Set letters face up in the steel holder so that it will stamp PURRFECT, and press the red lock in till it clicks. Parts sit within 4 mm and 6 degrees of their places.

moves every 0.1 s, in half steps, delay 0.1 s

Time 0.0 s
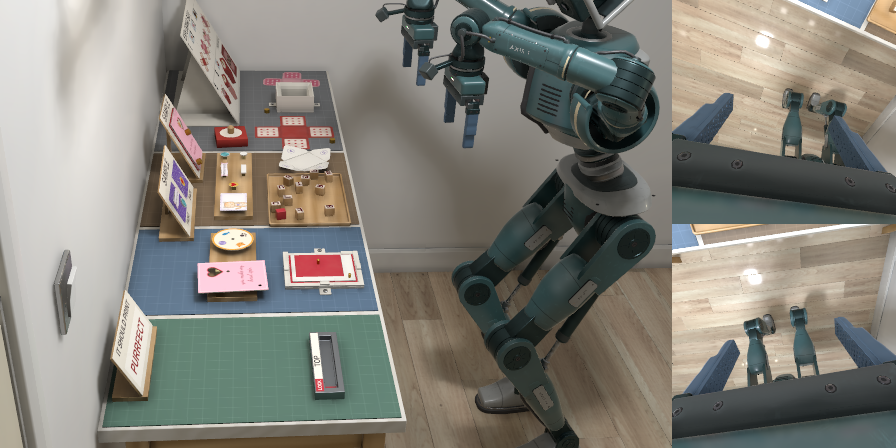C531 R553694755500600501479499598110e568652827 L568689661500600500480500598110e634647628

hold
B501501497
B503505488
B506511475
B509517462
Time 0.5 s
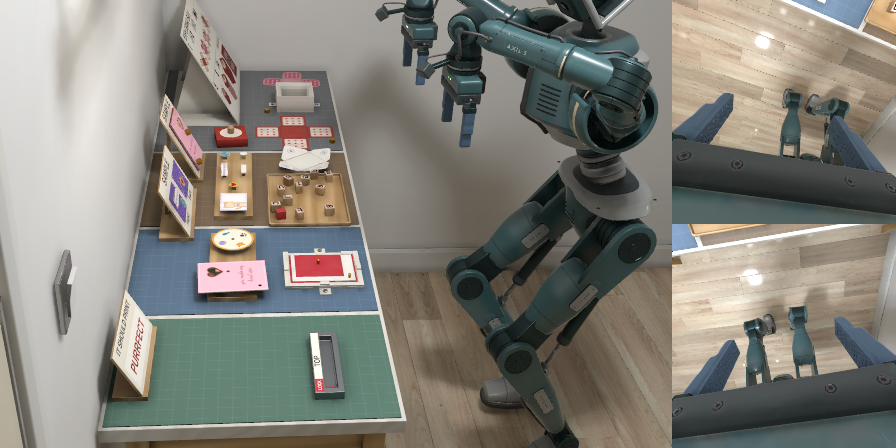C531 R553694756500600501481499598110e569652827 L566689662500600500482500598110e633647627

B512522451
B515526441
B517529433
B519532426
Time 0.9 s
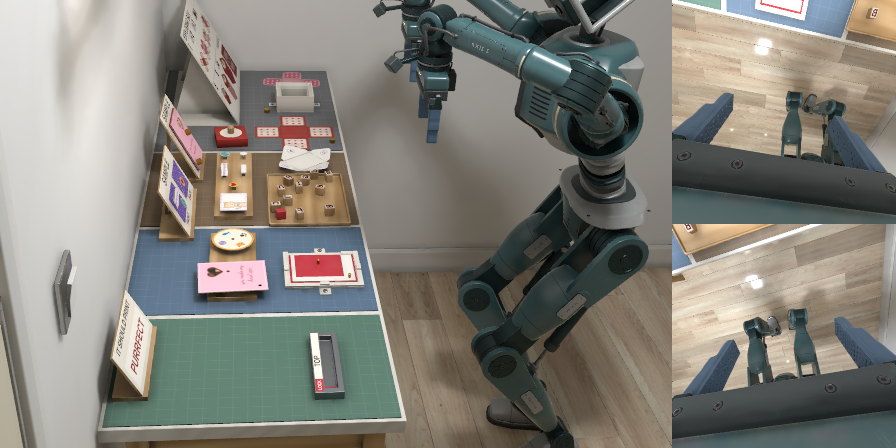C531 R551694761500600501496499600110e577652829 L550689666500600500497500600110e614647622

B520533422
B521534420
B521534420
B521534422
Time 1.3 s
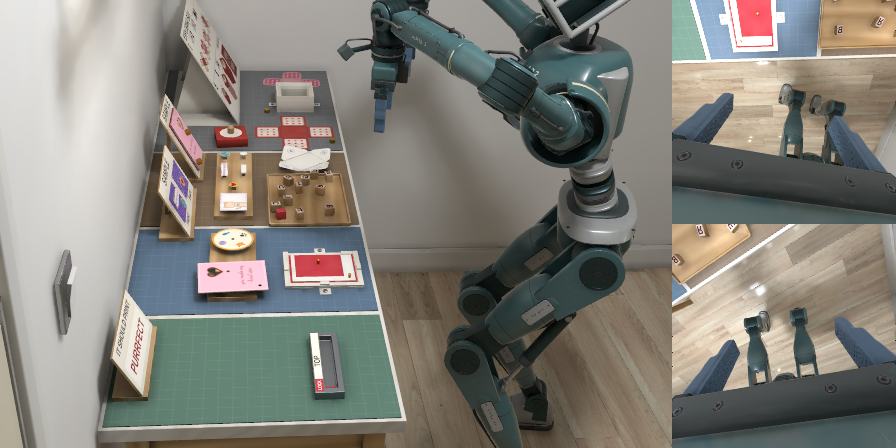C531 R551694769500600501518499598110e591652830 L528689677500600500519500598110e581647620

B519532426
B518529432
B515525440
B513521450
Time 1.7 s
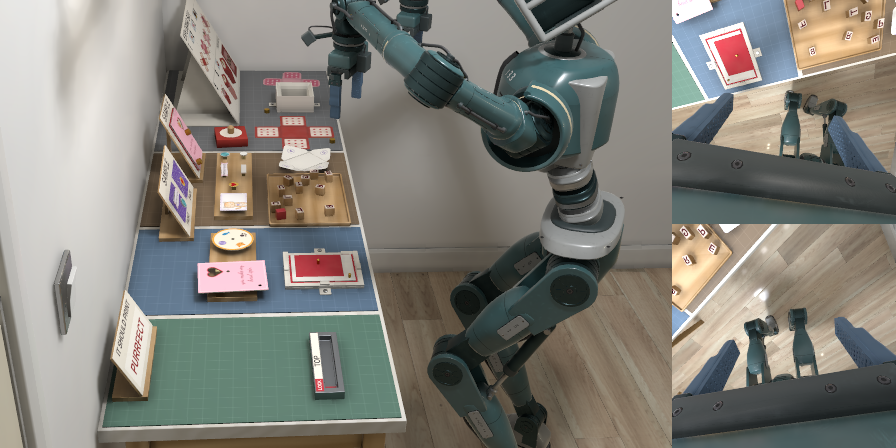C531 R552694777500600501538499592110e604653828 L511689691500600500540500592110e549647625

B509517461
B506512473
B503506486
hold
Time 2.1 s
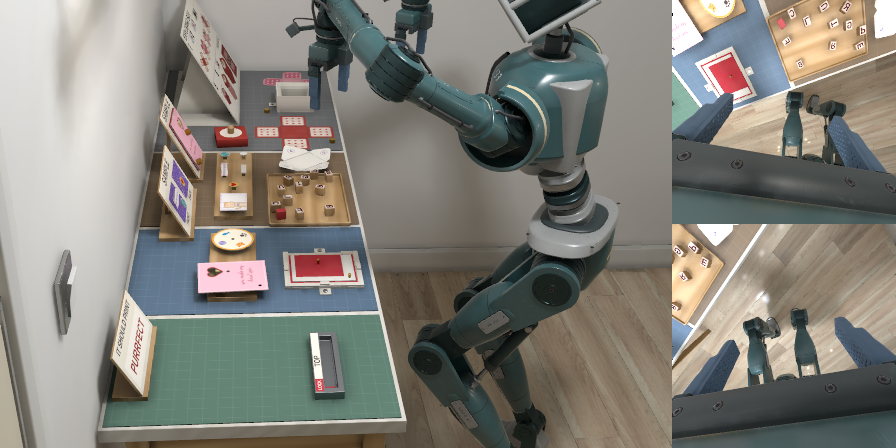C531 R553695780500600501548499588110e611653825 L503689700500600500549500587110e532647631

hold
hold
hold
hold
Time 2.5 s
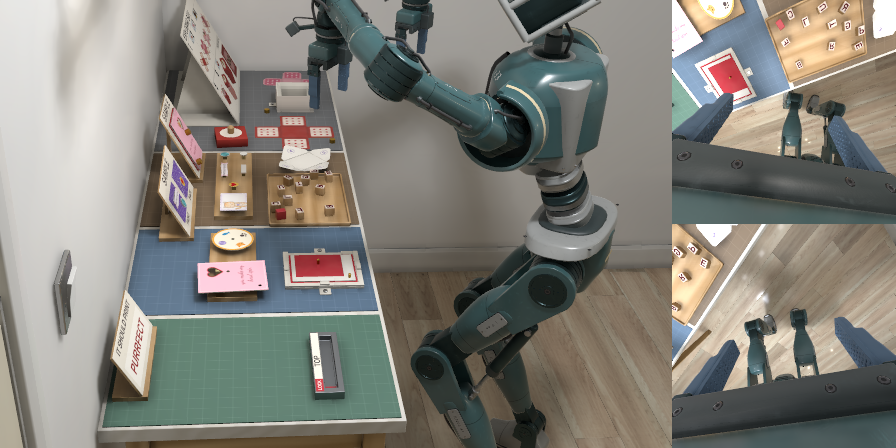C531 R553694781500600501548499588110e611652825 L503689700500600500549500587110e531647631

R502500502 L500502502500502500460
R509500508 L498514510500506500460
R520500515 L498532522500514500460
R534500526 L496554538500524500460
R541500531 L493570552500532500460
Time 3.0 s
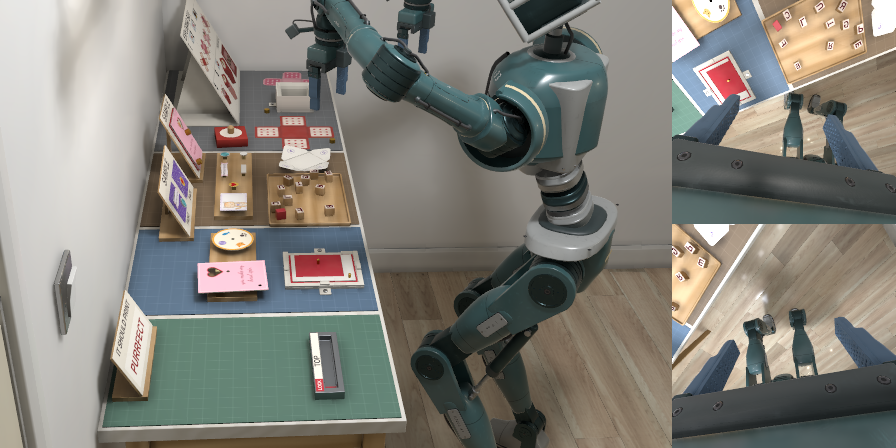C531 R555695782500600501548499588110e613653827 L503692702500600500553500585092e530647632

R538500529 L493580558500536500460e470514548
R527498521 L492582560500538500460e471516552
R514498511 L492584560500540500464e471520554
R505500505 L492586560500540500500e470526558
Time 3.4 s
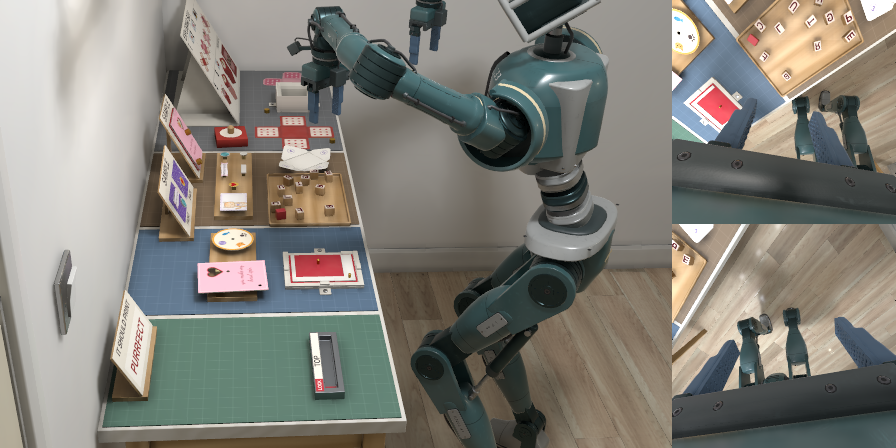C531 R562695788500600501548499588110e621655831 L502707714500600500572500569056e524651642

L490584561502538500500
L490584561502538500500
L492584561502538502500
L494584562500538502500
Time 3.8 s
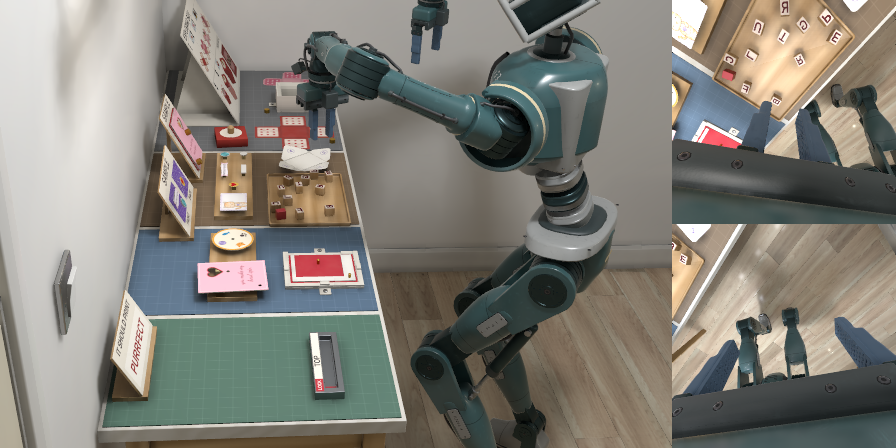C531 R563695788500600501548499588110e622655831 L500725726500600500589500546029e518657654

L491580567500538500500e484540574
L490576575500538500500e489544579
L489564581502534500500e496542586
L488552583502530500500
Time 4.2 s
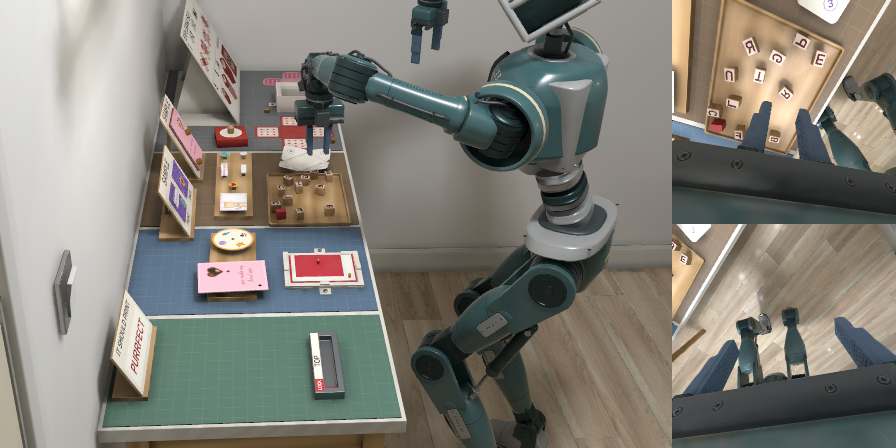C531 R563694788500600501548499588110e622655831 L498742740500600499598500520029e514666670

L490534573502522502500
L493520556500516502500
L495506530
L498502510
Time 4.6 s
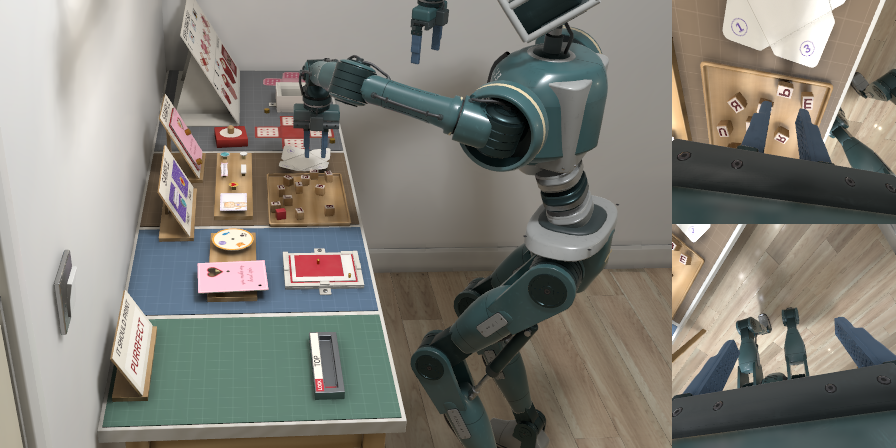C531 R563695788500600501548499588110e622655831 L496750755500600500600500502029e515674686

hold
hold
L498516500
L496532499
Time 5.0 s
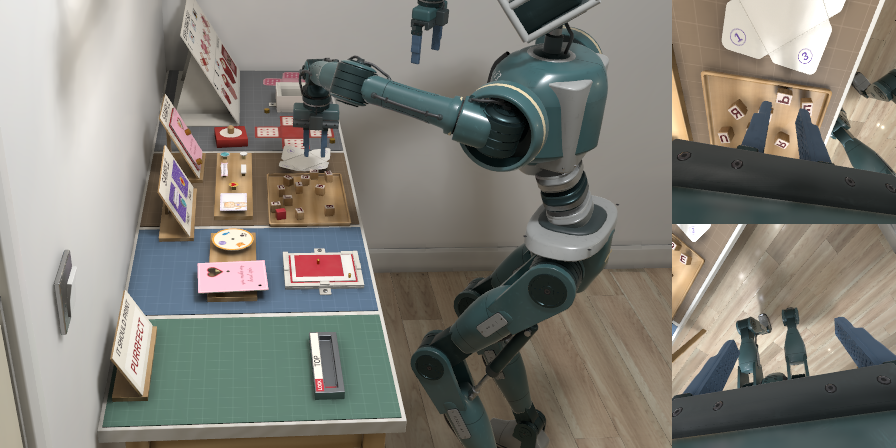C531 R563695788500600501548499588110e622655831 L496751757499600500600501502029e516675687

L498538500
L498532500
L500526500
L500522500
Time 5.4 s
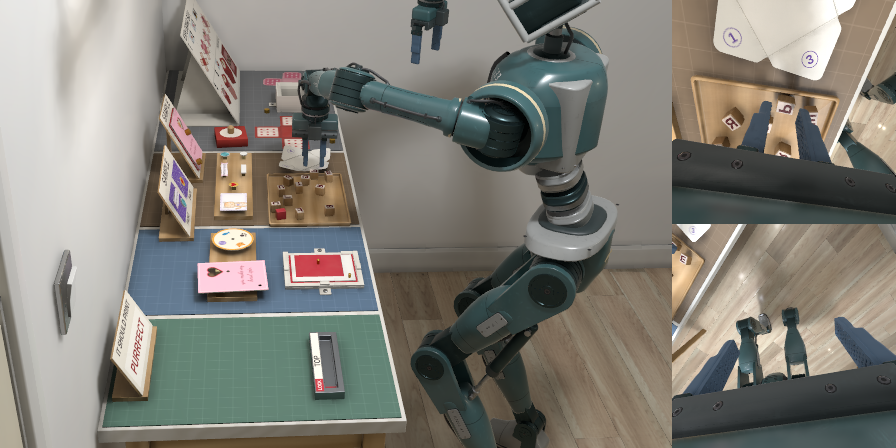C531 R563695788500600501548499588110e622655831 L496758757499600500600501502029e515679688

L500518500
L500516500
hold
L500504500
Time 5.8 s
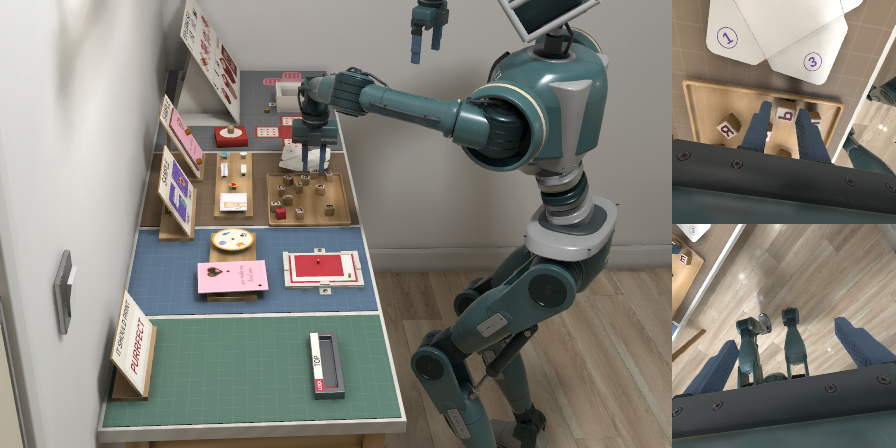C531 R563695788500600501548499588110e622655831 L496762757499600500600501502029e515681688

hold
hold
L500500500500500500483
hold
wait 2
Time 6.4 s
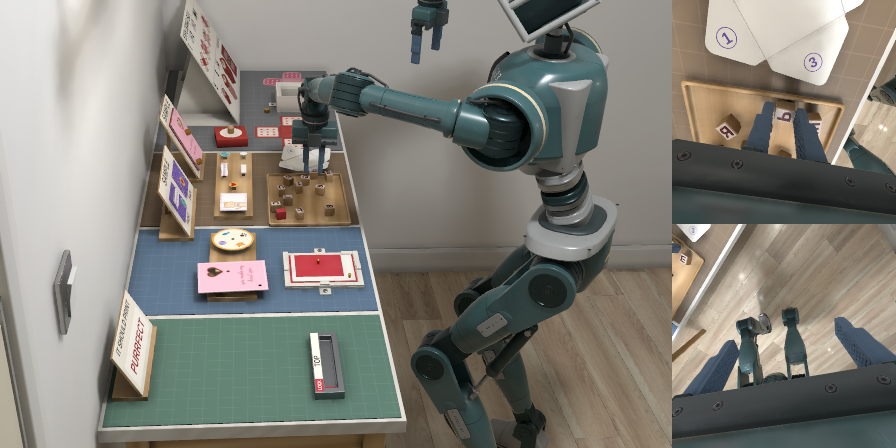C531 R563695788500600501548499588110e622655831 L496762757499600500600501502022e515681688

hold
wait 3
L500480500e502482502
L500460498500498500500
L501442482500488500500
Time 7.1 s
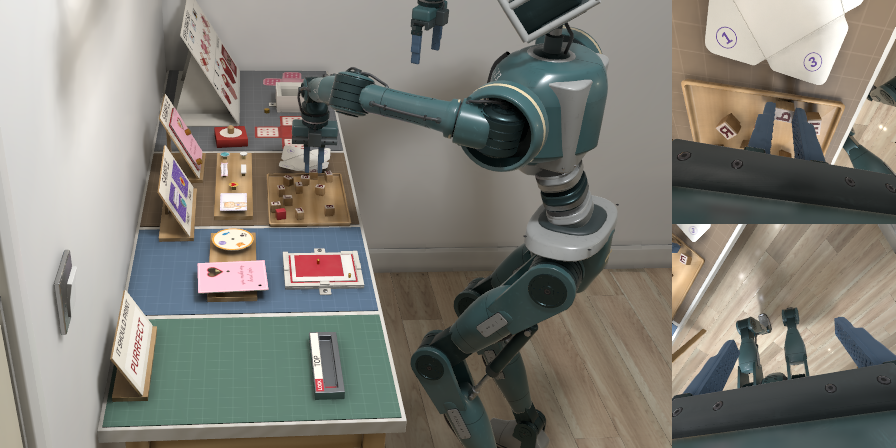C531 R563695788500600501548499588110e622655831 L496761757499600500600501502021e515680688

L503438456500476498500
L504450426500460498500
L506470402500446500500e494454404
L506488390500438500500e499462398
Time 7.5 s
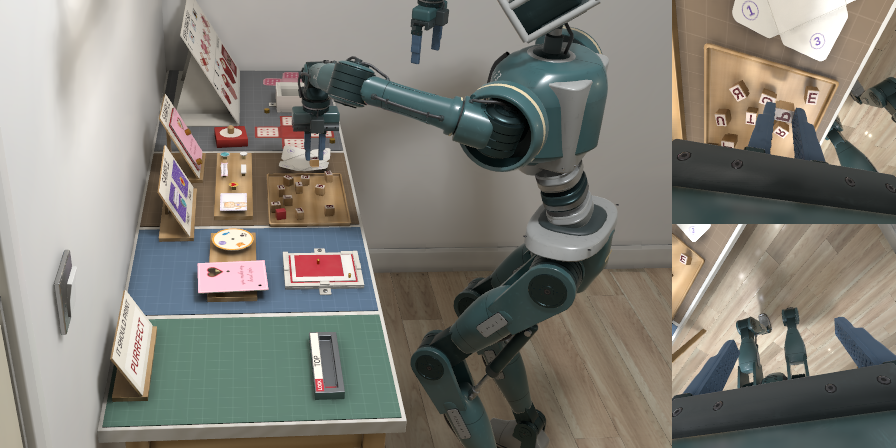C531 R563695788500600501548499588110e622655831 L496749748500600500598500518021e514672678

L508492388500438498500e505470397
L508496388500438498500e506496391
L508498388498438500500e510510388
L506502388498438500500e517522387
